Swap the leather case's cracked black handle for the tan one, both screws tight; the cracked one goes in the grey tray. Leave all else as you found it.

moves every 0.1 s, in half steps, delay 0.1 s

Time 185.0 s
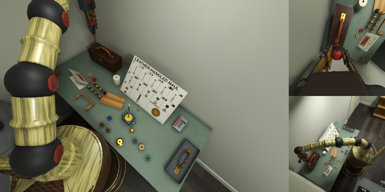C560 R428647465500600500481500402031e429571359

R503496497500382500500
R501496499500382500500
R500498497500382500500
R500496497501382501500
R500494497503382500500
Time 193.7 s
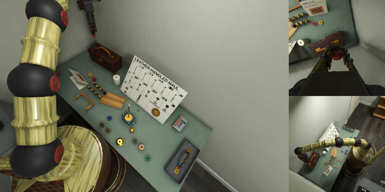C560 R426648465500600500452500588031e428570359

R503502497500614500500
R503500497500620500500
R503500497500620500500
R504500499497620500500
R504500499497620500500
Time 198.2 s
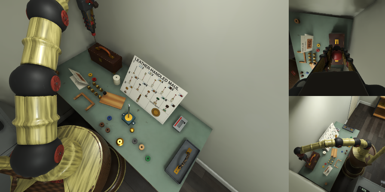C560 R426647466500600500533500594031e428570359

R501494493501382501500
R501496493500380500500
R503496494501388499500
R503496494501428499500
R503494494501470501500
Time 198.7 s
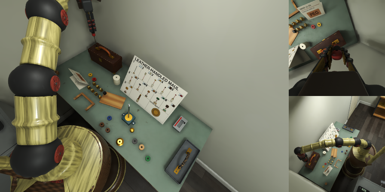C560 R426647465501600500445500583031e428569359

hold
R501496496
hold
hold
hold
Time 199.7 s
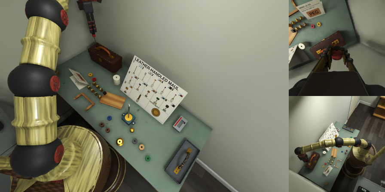C560 R426649465500600500470500595031e429570359

R501500499499620499500
R503500497500620500500
R503500497500620500500
R506500497500620500500
R504500499499622501500
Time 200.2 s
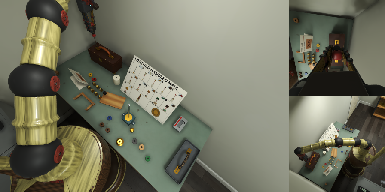C560 R426649466500600500567499574031e428571360

R504500496499622501500
R504500496500620500500
R504500493500620500500
R504500493500620500500
R504500493500622500500
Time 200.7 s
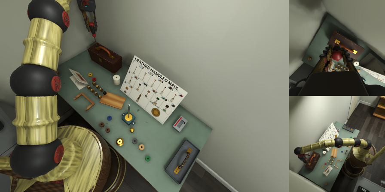C560 R427649466500600500597500478031e429571360

R503500494500622500500
R503500494499620501500
R503500494499620501500
R501500493500620500500
R500500492500620500500
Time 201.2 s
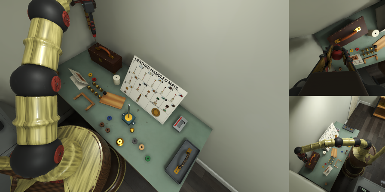C560 R428649465500600500529500404031e429571360

R500500492500620500500
R501500493500622500500
R500502494500622500500
R500502494500620500500
R499502496500620500500
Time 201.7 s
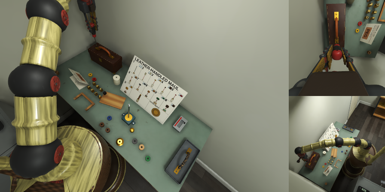C560 R427649465500600500431500428031e429570359

R499500496500612500500
R499492496
R501484496500506500500
R504480496500446500500
R504482496501406501500
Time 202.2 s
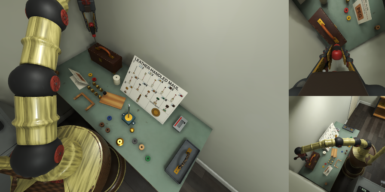C560 R427648465500600500407500463031e429569359

R504490496501386501500
R503496497501382501500
R503498497501382499500
R503496497501382499500
R501494499500382500500
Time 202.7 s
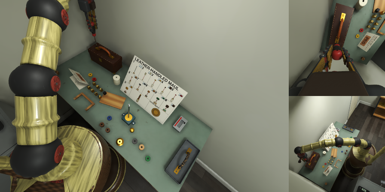C560 R428647465501600500490500400031e429569359

R501494499500382500500
R501498499500382500500
R500496497501382501500
R500496497501380501500
R501496496500380500500
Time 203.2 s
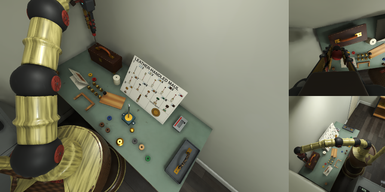C560 R427647466500600500581500441031e429570359

R501496496500382500500
R499496496500382500500
R499496496501382501500
R499496496503382500500
R500496494503382500500
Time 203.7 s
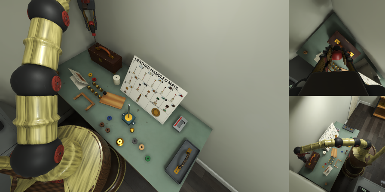C560 R427647466500600500592500539031e429570360

R499496493501382499500
R499496493500382500500
R500496494500380500500
R501496493500380500500
R501496493500382500500
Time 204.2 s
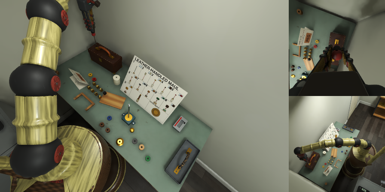C560 R426647466500600500512500599031e428570359

R501494493501382501500
R501494493501390501500
R503496494501428501500
R503496494501470499500
R501496496
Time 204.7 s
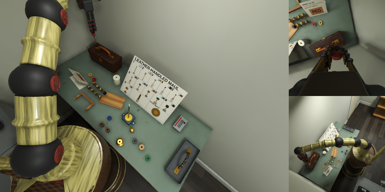C560 R426647465500600500443500582031e428569359

hold
hold
hold
R503504494500500503500
R503510494500506503500
R503512497500546500500
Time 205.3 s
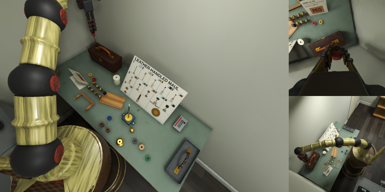C560 R426648465500600500443500582031e429569359

R501506499500590500500
R501504499500614500500
R501502499500620500500
R501502499499620501500
R504502499499620501500
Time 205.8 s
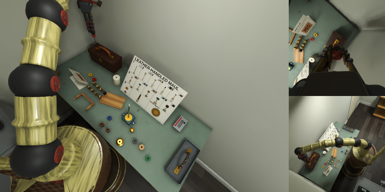C560 R426649465500600500511500599031e428570359

R504502499499620501500
R504502496500622500500
R504502496500622500500
R503502494500620500500
R504502496500620500500
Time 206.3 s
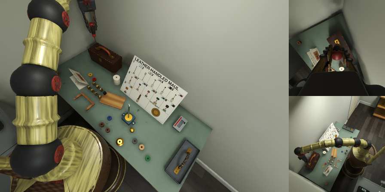C560 R427649466500600500596500529031e429571360

R504502496500620500500
R503502494500622500500
R504502493500622500500
R504502493500620500500
R504502493500620500500
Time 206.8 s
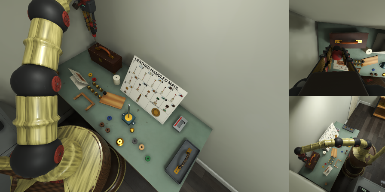C560 R428649466500600500573500431031e429571360

R501502493500620500500
R501502493500620500500
R500502492500620500500
R500502494500620500500
R500502494500622500500
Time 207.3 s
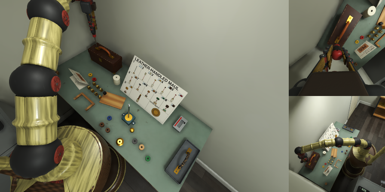C560 R428649465500600500477500403031e429570359

R500502494500622500500
R499502493500620500500
R499502496500610500500
R499492496500564500500
R500484497500506500500
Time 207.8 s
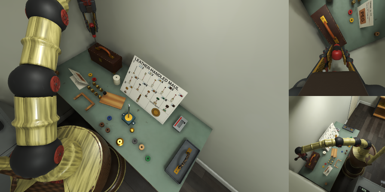C560 R427649465500600500405500467031e429570359

R501482496500446500500
R504484496503406500500
R506492494503386500500
R504494496501382501500
R503496497500382500500
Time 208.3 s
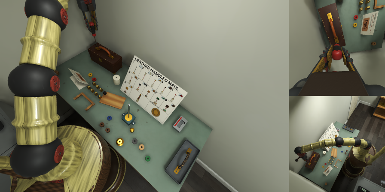C560 R427647465500600501434500425031e429568358

R503496500500382500500
R501496499500382500500
R501496499500382500500
R500496497503382500500
R500496497503382500500
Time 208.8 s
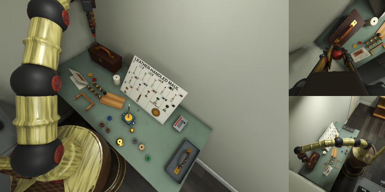C560 R428647466500600500541500409031e429570359

R501494496501382501500
R500494497500380500500
R500496497500380500500
R499498496501382499500
R499496496503382500500
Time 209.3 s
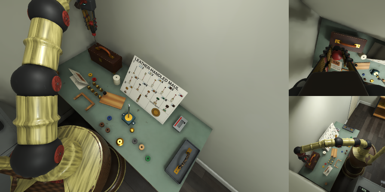C560 R427647466500600500599500489031e429571360

R499494496501382501500
R500496494500382500500
R500498494500382500500
R500498494503382500500
R500496494501382501500
